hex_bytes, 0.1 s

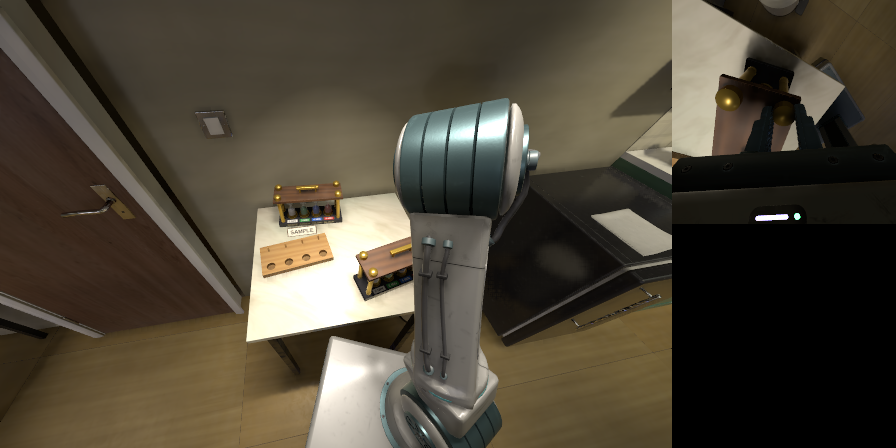R 310 537 397, -1 100 0, 69 0 -72, 23. Base. Head 13 48. Camera 693, 0 74 67, 100 0 0

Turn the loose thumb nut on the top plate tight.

8008008007FB7F9ADDD79800800800800800
